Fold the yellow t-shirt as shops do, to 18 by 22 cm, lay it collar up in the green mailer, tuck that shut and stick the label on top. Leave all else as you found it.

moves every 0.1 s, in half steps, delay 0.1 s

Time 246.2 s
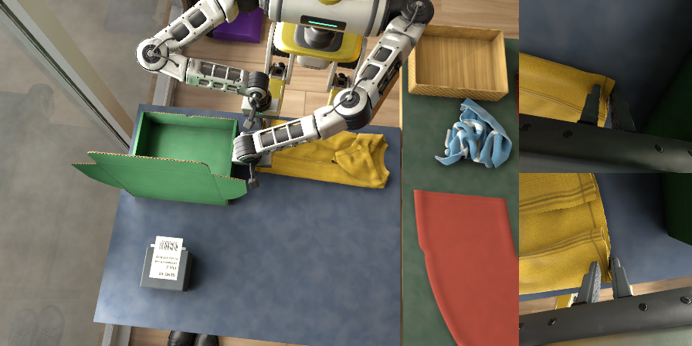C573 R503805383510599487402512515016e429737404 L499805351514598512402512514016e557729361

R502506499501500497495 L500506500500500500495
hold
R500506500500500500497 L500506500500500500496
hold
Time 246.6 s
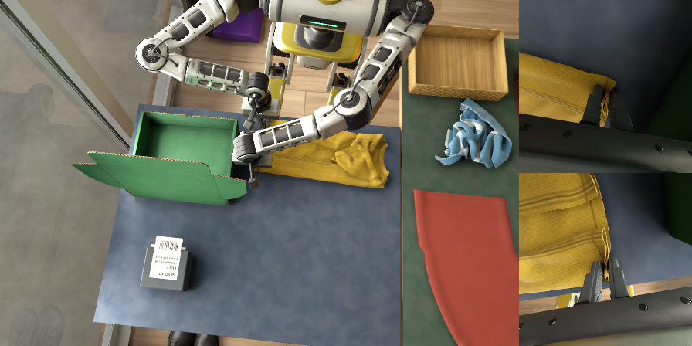C573 R504805383511599488402513514010e428737405 L499805351514598512402513514009e557729361

L500508500
hold
R498506501502500499497 L501508502501500502497
R498506501503500501497
R496508499501500502500 L498508501
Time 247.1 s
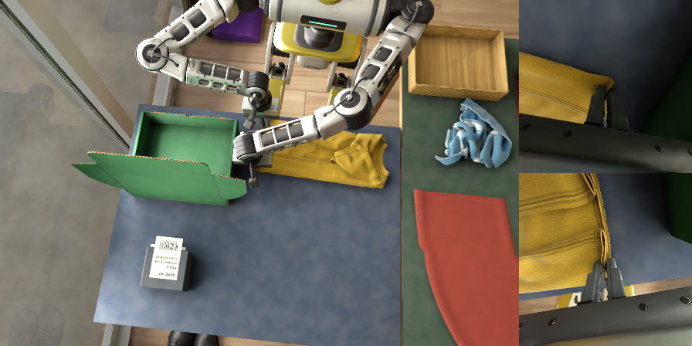C573 R504805383511599487402513514006e428737405 L499805351514598511402512514006e558729361

hold
R496506501
L499508503502502499490
hold
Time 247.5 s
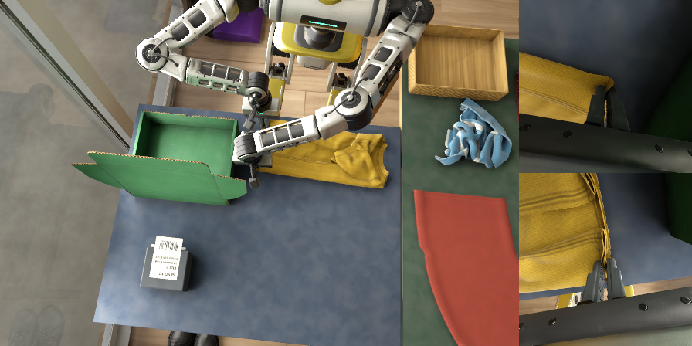C573 R504805383511599487402513514006e428737405 L499805351514598511402512514006e558729361

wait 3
L499510503
hold
hold
R497508499
hold
R496506501 L498508501
hold
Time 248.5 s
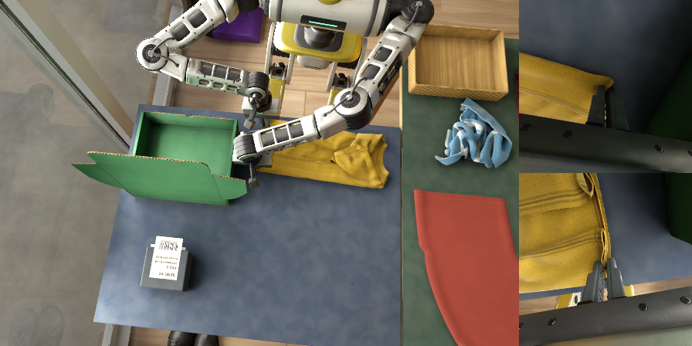C573 R504805383511599487402513514006e429737404 L499805351514598511402513515004e557729361

L499510503
hold
L499508503
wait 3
L498506501
hold
L499508503
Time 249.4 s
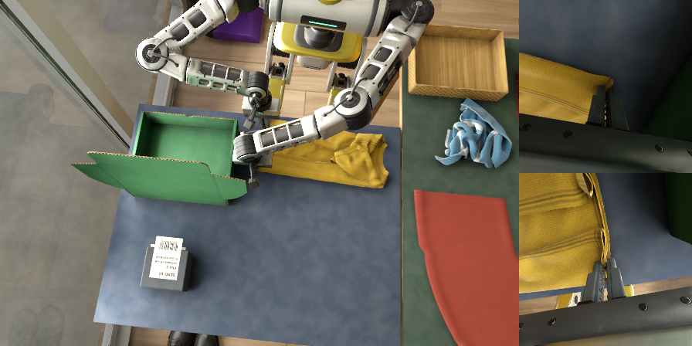C573 R504805383511599487402513514006e428737405 L499805350514598512402513515004e557729361

hold
hold
hold
hold
R497508499
hold
R496506501
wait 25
R496504499 L498504501
R496500499503502503500 L498502501503500501500
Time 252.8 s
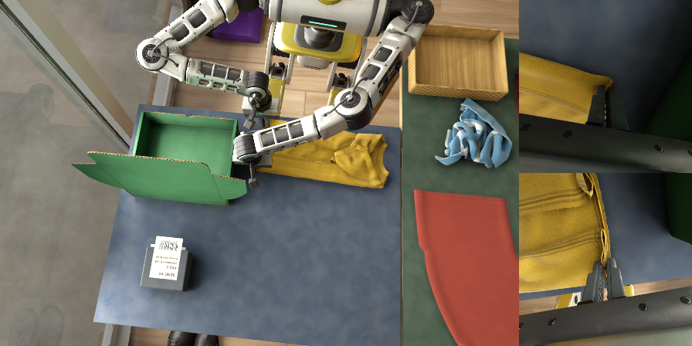C573 R504805383511599487402513514006e428737405 L499805350514598512402513515004e557729361

R496490499503502503490 L498492501
R497476499 L497480499501500504500
R499460496501500502500 L497462497
R499450496 L499448496
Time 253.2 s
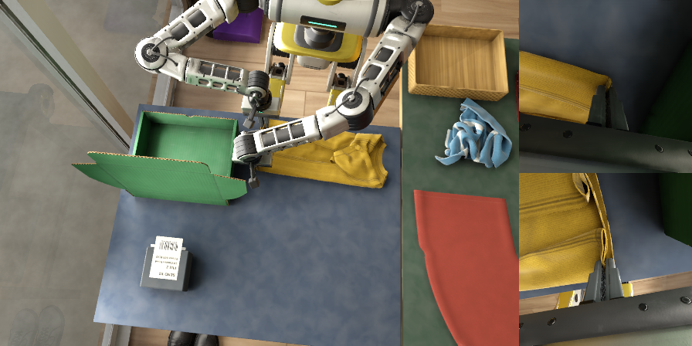C573 R503801383510599489402511515003e428736404 L498802350513598513402511515003e558727361

R501448496499500503500 L501444496501500502500
R499450496499500504500 L501448496499500503500
R499450496 L499450496499500503500
R501450496499500503500 L499450496
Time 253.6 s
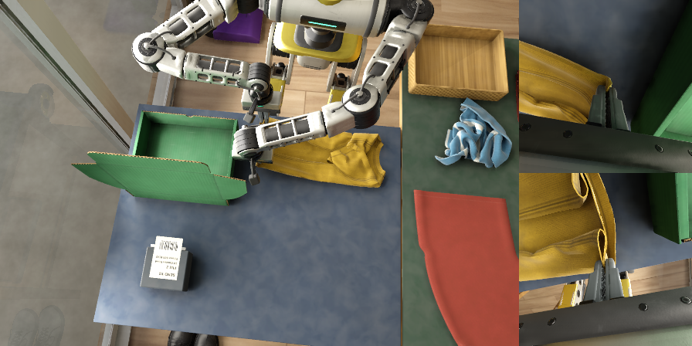C573 R503790382507599488402509515003e429730403 L498790349511599512402509515003e561721359

R501452496499500503500 L499450496501500502500
R501452496e506464492 L501452497499500504500
R499452496499500503500 L501452497
R499452498499500503500 L501450497
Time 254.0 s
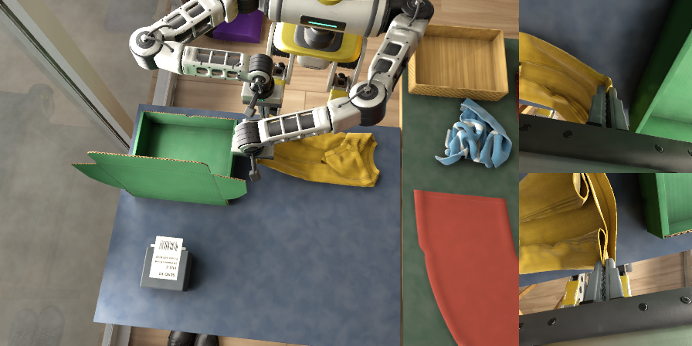C573 R503780381506599488401508515003e429724401 L498780349509599512401507515003e563715358

R499452498501500502500 L499452498501500502500
R501450497501500502500 L499452498
R501450497501500504500 L501452497501500502500
R501452497 L501450497
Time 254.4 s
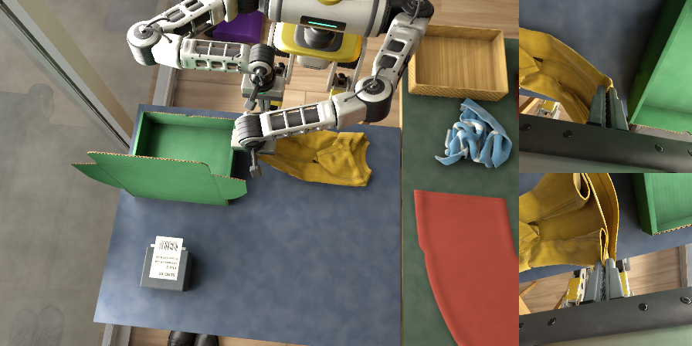C573 R503769381504599487401506515003e430718401 L498769348507599512401506515003e564710358

R501452497501500502500 L503450497501500502500
R501452497499500503500 L502452499
R504456499 L502456499499500503500
R504464499501500502500 L502462499499500503500
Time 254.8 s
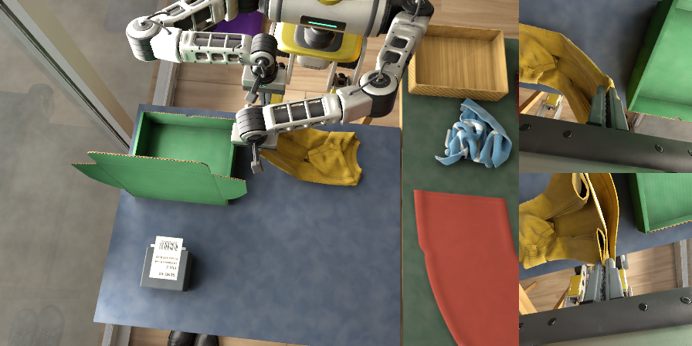C573 R504759380502599487401504515003e431712400 L499759348506599512401504514003e565705359

R502472499 L502472499501500502500
R499480498501500502500 L500482500
L500490500
R500498500
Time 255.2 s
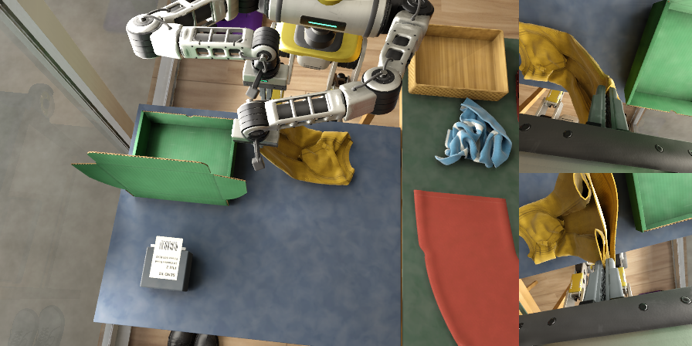C573 R504753380501599488401503515003e433708399 L499753348505599512401503514003e566702359

hold
hold
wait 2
R500486500 L500488500
R500472500 L500472500
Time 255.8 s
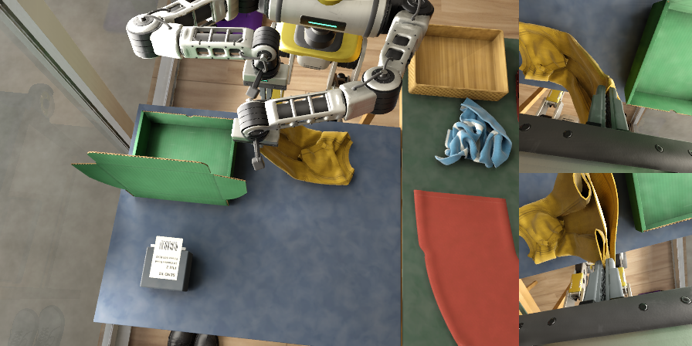C573 R504753380501599488401503515003e433708399 L499753348505599512401503514003e566702360

R502462499501498502500 L499462498499500503500
R502460499 L501462497
R503470497499498503500 L505472496501498502500
R507488495499498504500 L507488495501498504500e512488498
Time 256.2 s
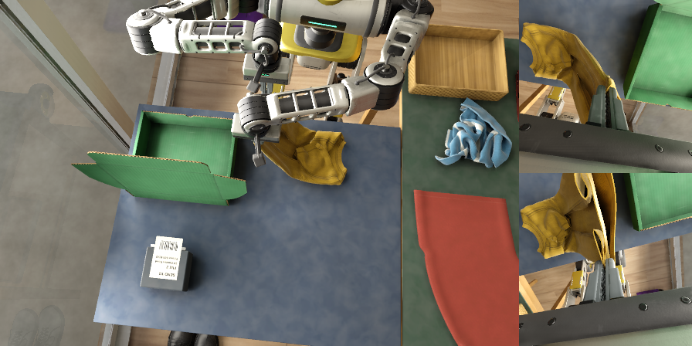C573 R504745380501599488401502514003e434704399 L499745347504599512401502514003e566699361

R513516493500498506500 L514516491502498506500
R518540491500498506500 L522538490500498506500
R520550491500498506500 L525550491500498506500
R523548494502500506500e528508471 L525548493500498506500
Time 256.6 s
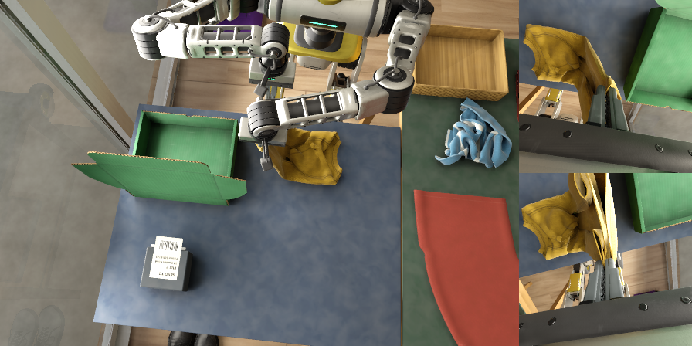C573 R507750379496599488401498512003e437704395 L503750346500599512401498513003e571699358

R524544496500500506500 L525544493501498508500
R526540495500498506500 L527540493501500508500
R532532495501498508500 L532532495503500508500
R536524494501500508500 L539524495503498508500
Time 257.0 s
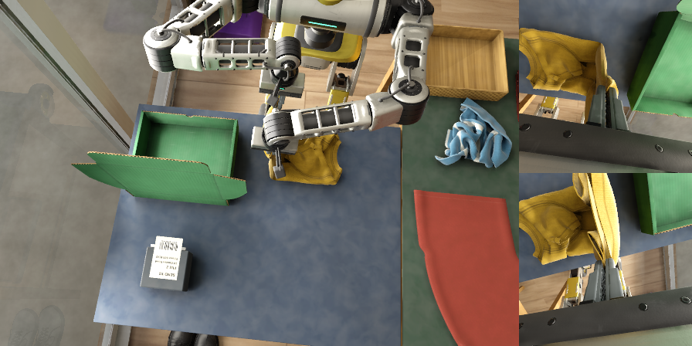C573 R512759378492599489401493511003e444706389 L508759344494599513401493512003e581703354

R542518494501500508500 L544518493501498508500
R547518494501498508500 L549518494501500508500
R549518495501498508500 L549518495501500508500
R547518494501500508500 L549518494501500508500
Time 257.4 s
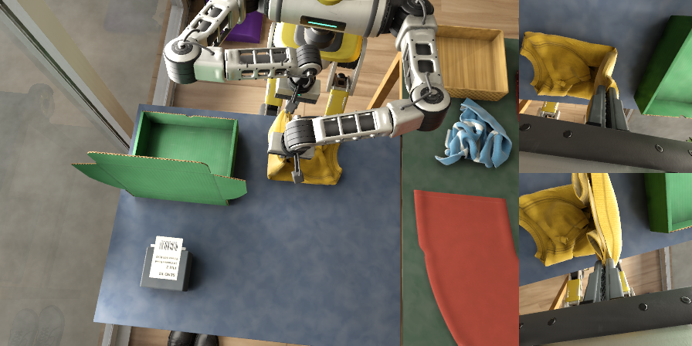C573 R522763376485598489402486511003e456706381 L518763343488598514402487511003e593706351

R545520495500500506500 L545520495501500508500
R543524496500498506500 L543524496503498508500e556512502
R541526496501498508500 L543526496502498506500e550510504
R541528496501500508500 L541528496501500508500
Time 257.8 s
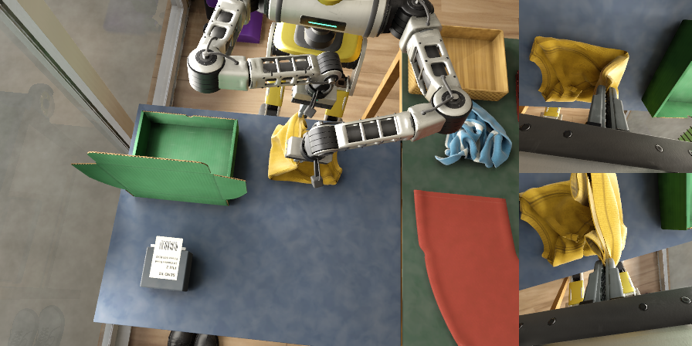C573 R531768375480597490402481510003e469707375 L528768342482597514402481510003e606709351

R539530497500500506500 L541530496501500508500
R539530495500498506500 L539530495501500508500
R537532496501498508500 L539530495500500506500
R537532496 L537534496500498506500
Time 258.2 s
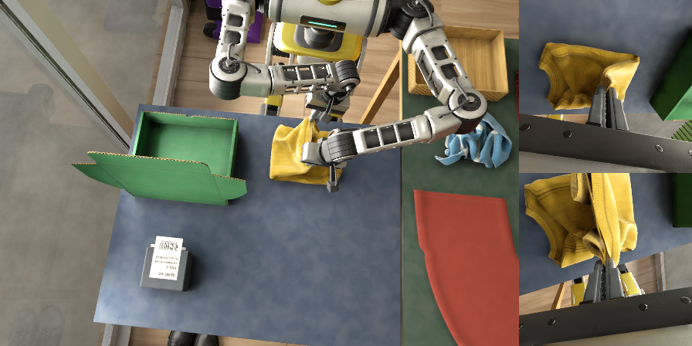C573 R540774374474596490404475510003e481710373 L536774341477596515404475510003e617713352

R535534496500500506500 L537534496500498506500
R533534497 L535534496502500506500
R531532498499498504500 L531532498502500506500
R527528497501498504500 L527530497
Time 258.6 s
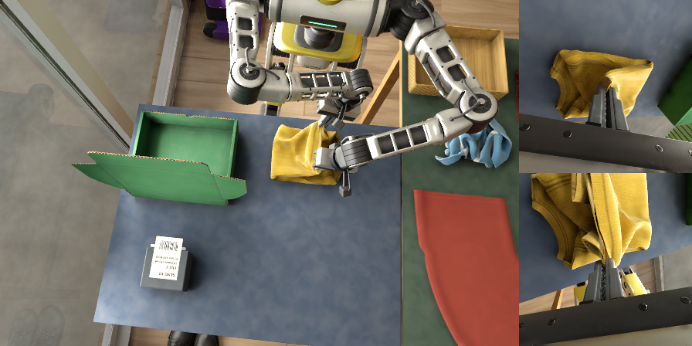C573 R547781373470595491405471510003e492714372 L544781340473595515405471509003e626718355

R518522498 L520522497499498503500
R512514498501500502500 L512514498
R506508500 L506508500501500502500
hold
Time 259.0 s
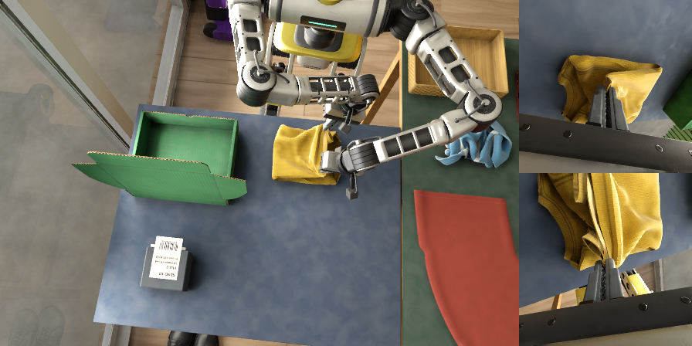C573 R551785373468594491405469509003e498717372 L548786340471594515405469509003e630721356

hold
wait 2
R502502499 L502502499
R506506498 L504506499
R508512499 L508512499
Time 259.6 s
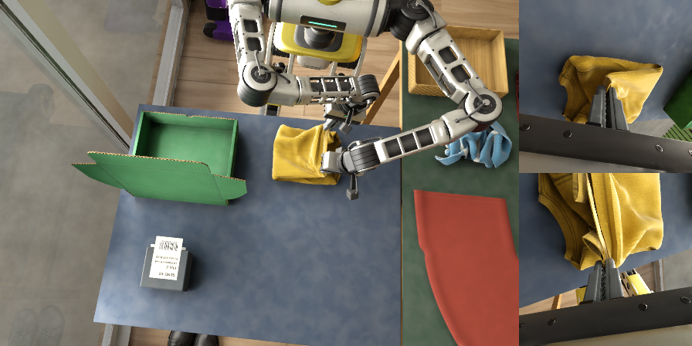C573 R551786373468594491405469509003e498717372 L548786340470594515405469509003e630721357

R510516499498500501500 L510516499
R512520498 L511518500499500503500
R512522498499500503500 L512522498
R512524498 L512524498
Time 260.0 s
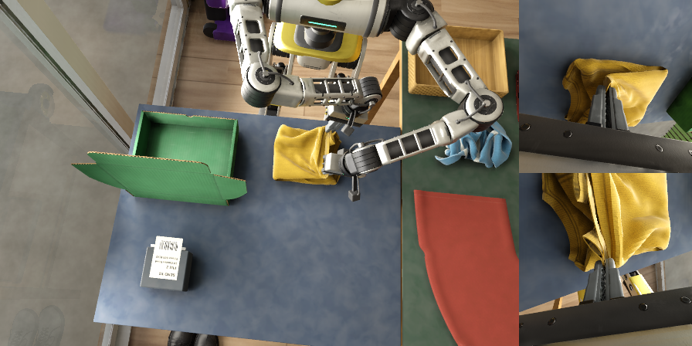C573 R553789372468594490405469509003e502720372 L550789340470594515406468509003e633723358

R512524498e520508503 L512524498501500502500
R510526499 L510526499
R508526499500500500510 L508526499500500500510e503502501
R506526500500500500504 L508526499500500500504
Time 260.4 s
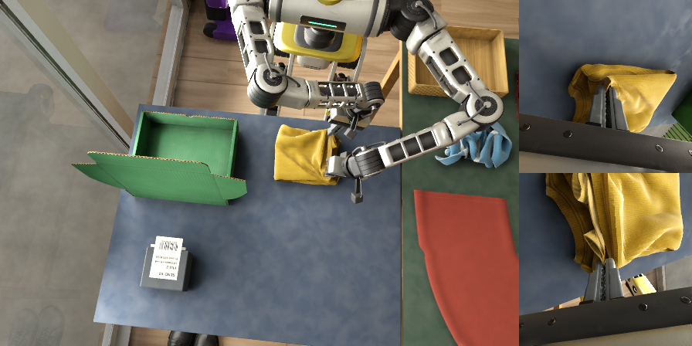C573 R555794372467594490406468509003e505722373 L552794339469594515406467509003e634725358

R508520499500500500512 L508520499500500500522
R513508500 L513508500
R515496501501498497529 L515494499499500498528
R518486502501500496500 L516486498499500496500
